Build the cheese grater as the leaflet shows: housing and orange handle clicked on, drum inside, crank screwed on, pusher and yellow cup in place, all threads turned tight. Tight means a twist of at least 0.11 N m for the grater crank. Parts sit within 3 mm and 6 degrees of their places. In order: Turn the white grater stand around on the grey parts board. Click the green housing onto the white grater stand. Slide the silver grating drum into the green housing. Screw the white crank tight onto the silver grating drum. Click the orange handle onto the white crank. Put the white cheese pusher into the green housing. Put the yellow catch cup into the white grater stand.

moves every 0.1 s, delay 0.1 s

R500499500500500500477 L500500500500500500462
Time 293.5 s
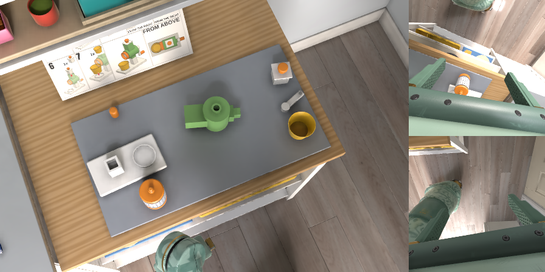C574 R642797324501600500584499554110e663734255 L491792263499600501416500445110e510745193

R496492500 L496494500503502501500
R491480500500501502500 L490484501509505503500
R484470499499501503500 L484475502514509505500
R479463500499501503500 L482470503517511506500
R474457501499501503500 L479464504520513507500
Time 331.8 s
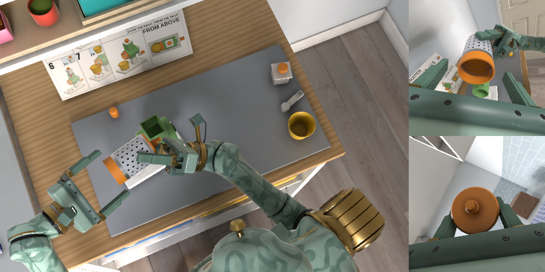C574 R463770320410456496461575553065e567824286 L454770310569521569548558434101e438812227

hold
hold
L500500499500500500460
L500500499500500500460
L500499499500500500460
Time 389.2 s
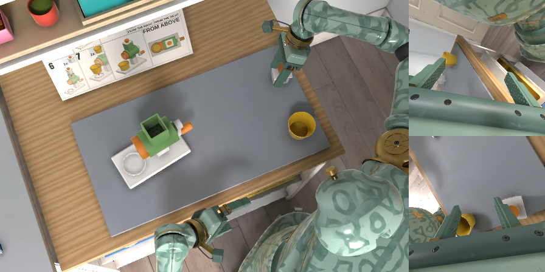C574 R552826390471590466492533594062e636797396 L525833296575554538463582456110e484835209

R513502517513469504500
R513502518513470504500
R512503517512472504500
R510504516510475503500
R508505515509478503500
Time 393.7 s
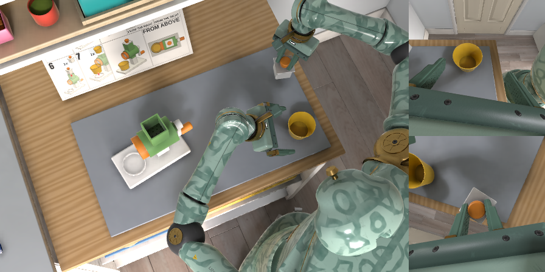C574 R559834402485597479421501561028e635800396 L559832354571569517519504402110e492812280

hold
hold
hold
L501500500500500500500
hold
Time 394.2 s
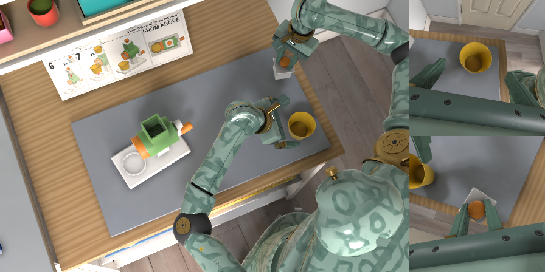C574 R559834402485597479421501561028e635801396 L561835358566573518525500403110e495809284

L504505501
L511513504
L517519505
L519521505
L518520505500500499500
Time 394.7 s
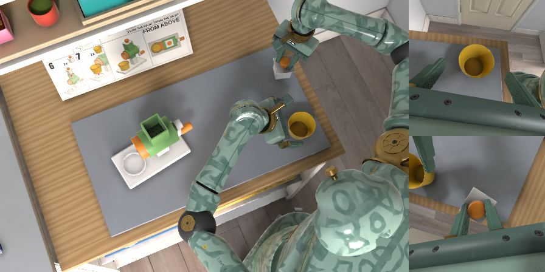C574 R559834402485597479421501561028e635800396 L565840359566573517525500403110e499812285

L517518504
L516516503
L513513503
L509509502
hold
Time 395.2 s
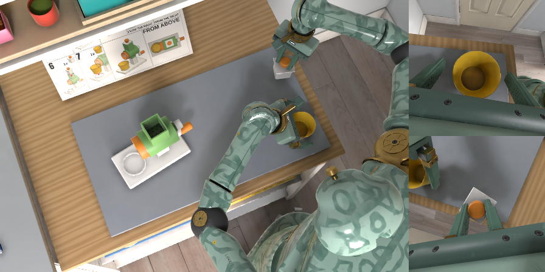C574 R559834402485597479421501561028e635800396 L574849362567573517525500403110e506817288

hold
hold
L500499499500500500497
hold
L500500500500500500497
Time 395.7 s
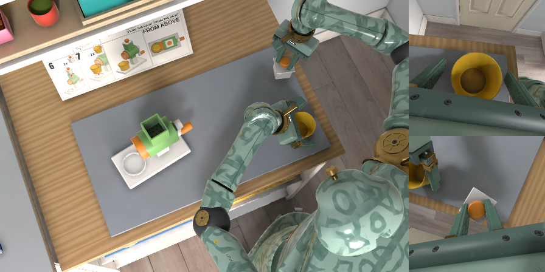C574 R559834402485597479421501561028e635800396 L575850362567573517525500403107e507817288

hold
L501499499500500500497
L501499499
L500500499500500501497
L500500500
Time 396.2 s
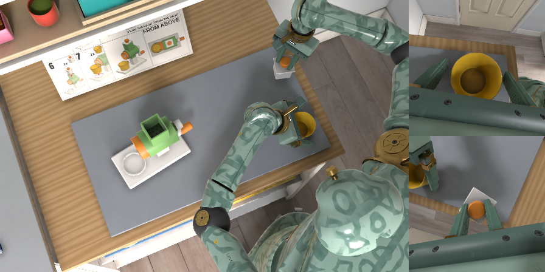C574 R559834402485597479421501561028e635800396 L575851362567573517525499403098e507817288

L500499500500500500497
hold
L500500499500500500497
hold
L501499499500500500497
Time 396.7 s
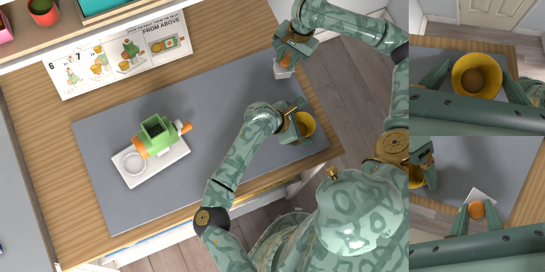C574 R559834402485597479421501561028e635800396 L575851362566573517525499403092e507817288

hold
L500499500500500500497
hold
L500500500500500500497
hold
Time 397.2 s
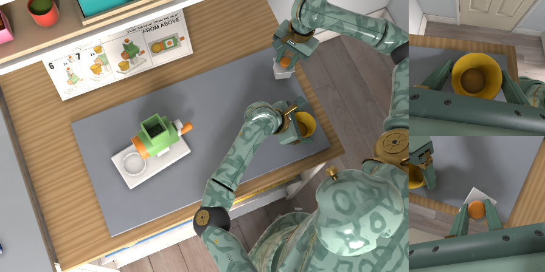C574 R559834402485597479421501561028e635800396 L575850362566573517525499403083e507817288

L500500499500500500497
hold
L500499499500500500497
hold
L501499500500500500497
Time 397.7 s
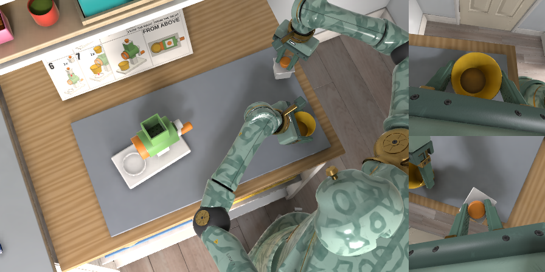C574 R559834402485597479421501561028e635800396 L575850362566573517525499403077e507817288

hold
hold
L500500499
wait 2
R493487495500503500500 L500493500
R485474490500506500500 L500485500
R479466486500507500500 L500476499
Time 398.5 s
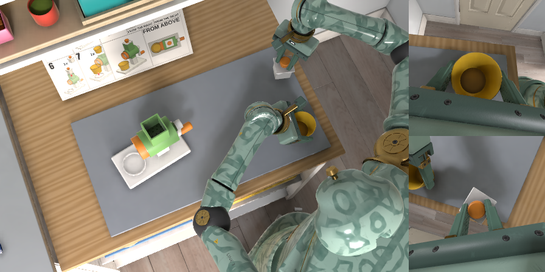C574 R558832402484597479422501563028e634800396 L575850362566573517525499403076e507816288

R476464484500509500500 L500474499
R471461481500511500500 L500482500
R467459479500512500500
R464458477500513500500e459478504 L500499499
R462459475500514500500
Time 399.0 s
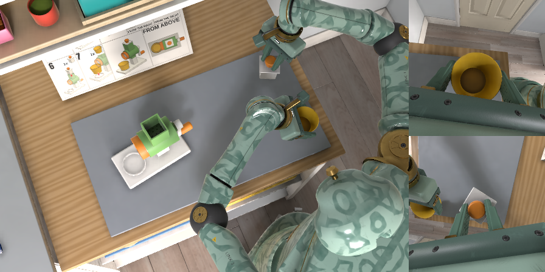C574 R544813393481597483434501576028e619791400 L575841362566573517525499403076e505811290

R460461474500514500500
R459462473500515501500
R458466473500516501500
R457470472500516501500
R455474471500516501500e455476481
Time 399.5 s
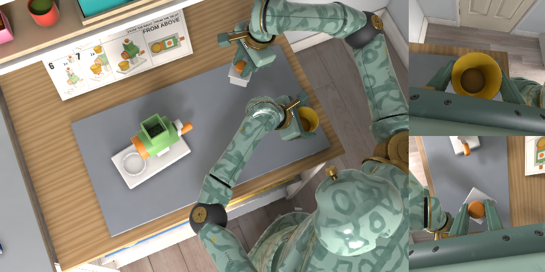C574 R523792380478597488457501590028e596776397 L575841362566573517525499403076e505812290

R453477470500517501500e456479477
R451482469500518501500e455479472
R451488469500518501500e458482469
R450494468500518501500e457485464
R451499469500518501500e459490461
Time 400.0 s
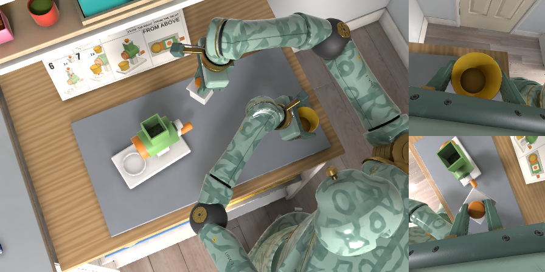C574 R497781364475597496488501599028e571762384 L575841362566573517525499403076e505811290

R455503471500517502500
R459508474500515502500
R465512479500513501500
R473513483500510501500
R485509490500506501500
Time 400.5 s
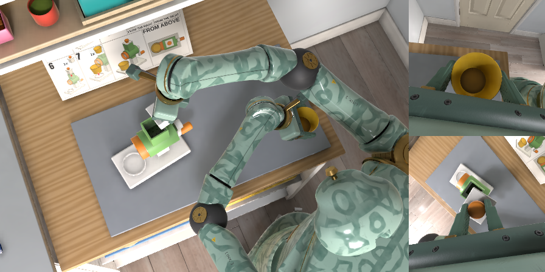C574 R474784349475597504517500599028e553759363 L575841362566573517525499403076e505812290

R495504497
hold
hold
R500504501
R500508501
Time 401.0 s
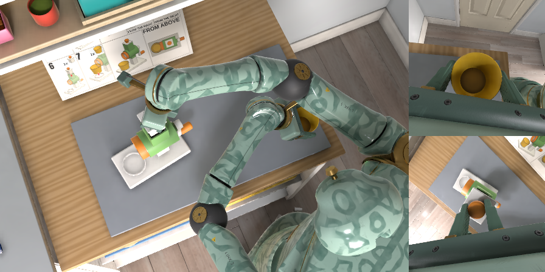C574 R470786347474597505522501598028e550760358 L575841362566573517525499403076e505812290

R501510502
R501510501
R501509499
R500508499
R500505500
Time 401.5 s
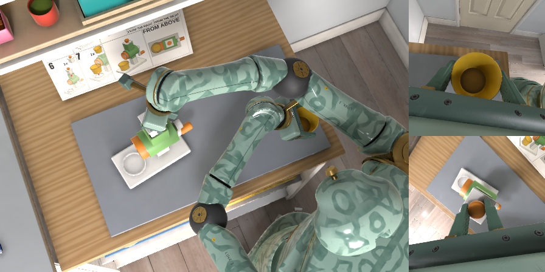C574 R470791347474597505522501598028e550763361 L575841362566573517525499403076e505812290

hold
hold
R501499499
R501501499
R501509499
R500517500
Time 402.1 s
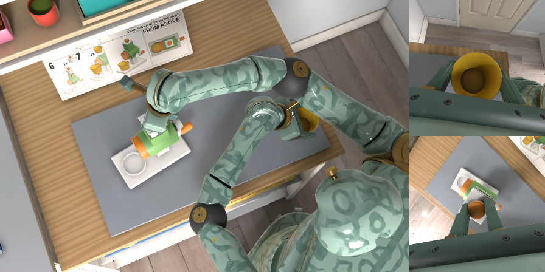C574 R470793347474597505522501598028e550764361 L575841362566573517525499403076e505812290

R500519500
R501517499
R501513500
R501509500
R500504500
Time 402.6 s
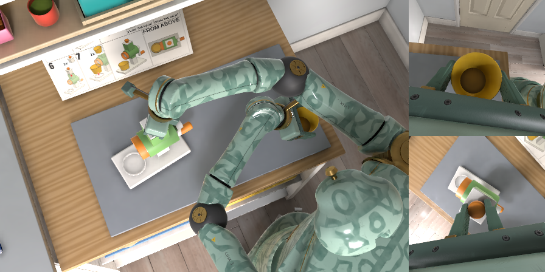C574 R470802347474597505522501598028e551769364 L575841362566573517525499403076e505812290

R500501499
hold
hold
R500501499500500500526
hold
hold
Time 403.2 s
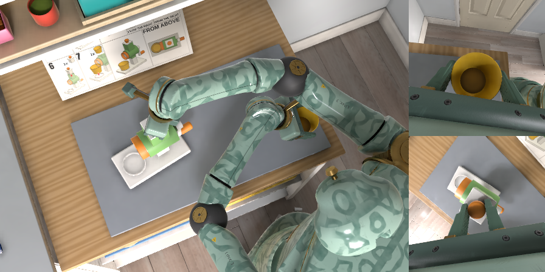C574 R470803348474596505522501598043e551770365 L575841362566573517525499403076e505812290

hold
R503492499
R506480498
R507471498500500499500
R507471497
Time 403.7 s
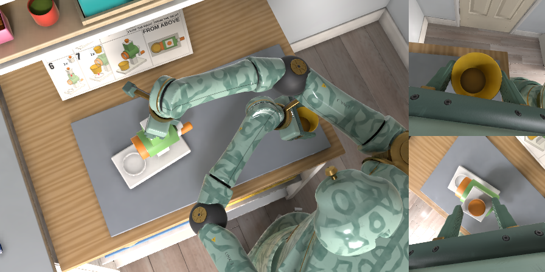C574 R471799347474596505522501598054e551768365 L574841362566573517525499403076e505812290

R504471497500499499500 L497493494500499500500
R502470498500499499500 L490482484500497500500
R500470500 L483473475500496500500e471494483
R499472500500501501500 L480468470500495499500e468489480
R500479501 L478465468499494499500e458466476
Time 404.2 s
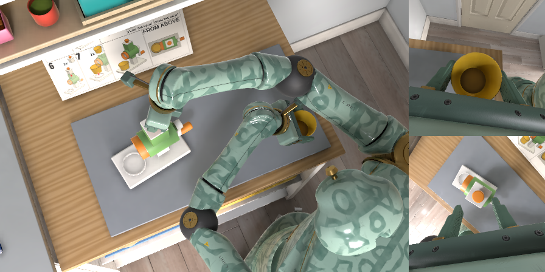C574 R473784347476597505521501598054e551758359 L571834356566573519529499404076e498810286

R501490500500501501500 L475461464499494499500e451438470
L471459461499494499500e454427463
L469459461499493499500e463431456
L467459461499492500500e471442450
L465461461499492500500e478454446
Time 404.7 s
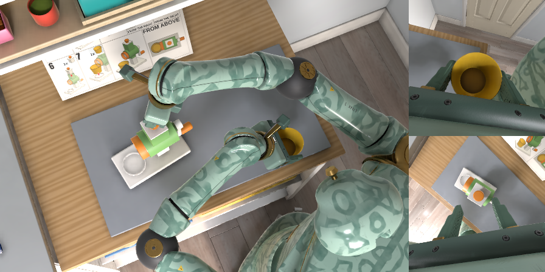C574 R473778347475597505523501597054e551755357 L557814337564572527541498409076e475782268

L462463462499492499500e482465441
L458466464499492499500e486477440
R500499500 L453471467499491500500e490486440
L449478470499490500500
L444486475499489500500
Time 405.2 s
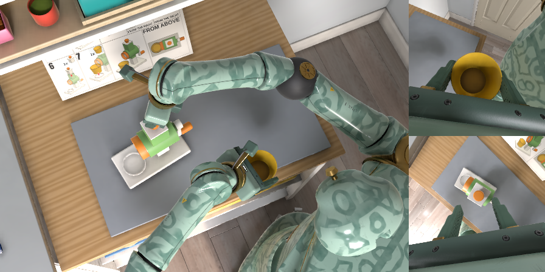C574 R473778347475597505523501597054e551755357 L535796318559572537555498416076e466765237

L440496482499489500500
L438506490499489500500
L438516497500490500500
L440524503500490501500
L441529508499490501500
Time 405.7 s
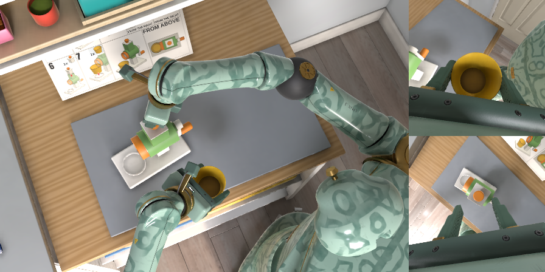C574 R473778347475597505523501597054e551755357 L505796310551572547570497429076e465770214

L444533512499491501500
L447536514500492501500
L448539516500492501500
L450540518500492501500
L452541519500492501500
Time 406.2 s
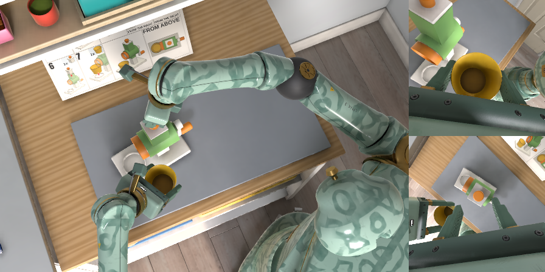C574 R473778347475597505523501597054e551755357 L475813316543572554580497440076e464780216

L453541519500493501500
L456540519500493502500
L460537518500493502500
L465533516501494502500
L467530515501495501500
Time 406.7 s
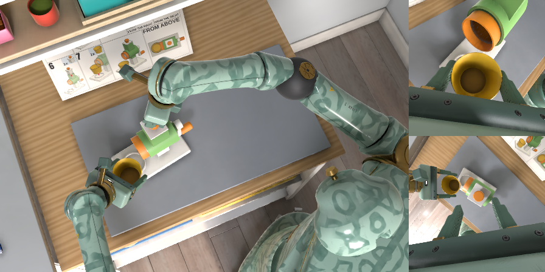C574 R473778347475597505523501597054e551755357 L452834326536573558587497450076e464791229

L475523512500496501500
L488511506
hold
hold
hold
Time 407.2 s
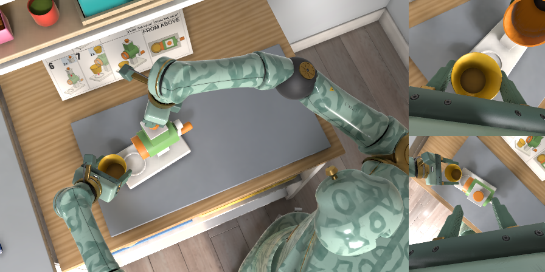C574 R473778347475597505523501597054e551755357 L441844331532573560589498455076e465796239

L509500505498499502500
L518499509495499503500
L523498511494500503500
L522498511494500502500e500488507
L519500509495499502500e499489508
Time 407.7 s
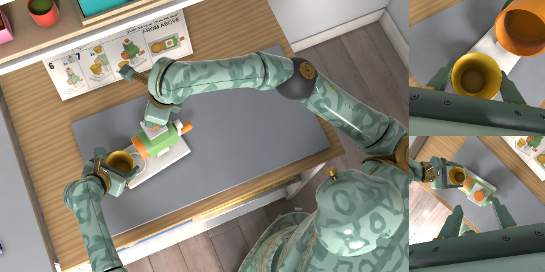C574 R473778347475597505523501597054e551755357 L447843334529577556590499455076e465794239

L515501507496499502500
L509503504
L504504502
L502503502
L503501504
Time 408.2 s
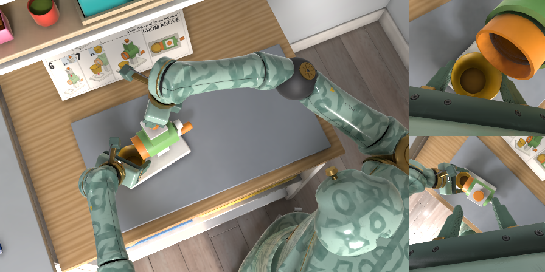C574 R473778347475597505523501597054e551755357 L454845337527581552590498456076e465791242

L503500504
L502500503502500499500
L501501500505500498500
L500502498507500497500
L499503497507500496500
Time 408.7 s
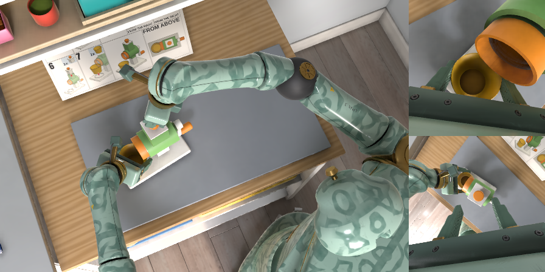C574 R473778347475597505523501597054e551755357 L455845339528579555590498456076e465792242

L499504497506500496500
L500503499504500498500
L501502500
hold
hold
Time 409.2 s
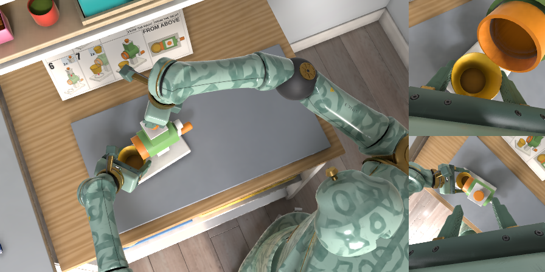C574 R473778347475597505523501597054e551755357 L454846338531572562590499456076e465796238

L501502500500500499530
hold
hold
hold
L498493495
L494484487
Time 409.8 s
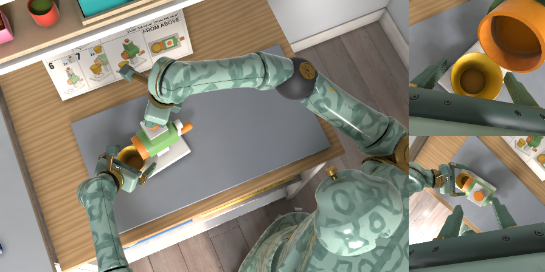C574 R473778347475597505523501597054e551755357 L454847338532572562590498456106e465797238

L490477482
L489475481
L489474482
L487472484
L486470487
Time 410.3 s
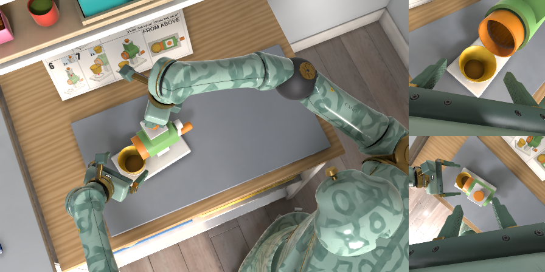C574 R473778347475597505523501597054e551755357 L449836329532572562590498456106e464792231

L485469489
L489476492
L495488496
hold
L500499500
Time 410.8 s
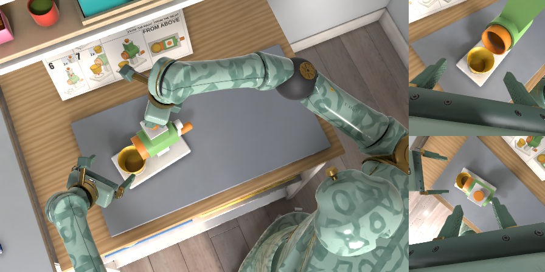C574 R473778347475597505523501597054e551755357 L443823324532572562590498456106e463786229

hold
hold
hold
hold
hold
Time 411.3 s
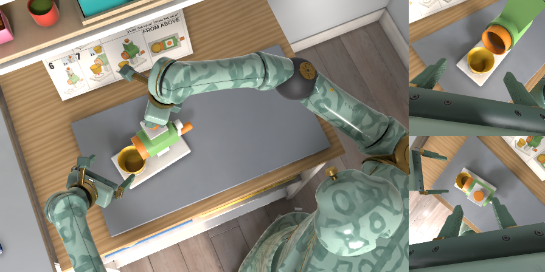C574 R473778347475597505523501597054e551755357 L443823324532572562590498456106e463786229

hold
hold
hold
hold
hold
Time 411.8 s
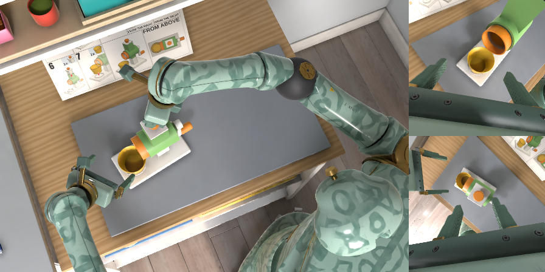C574 R473778347475597505523501597054e551755357 L443823324532572562590498456106e463786229

done
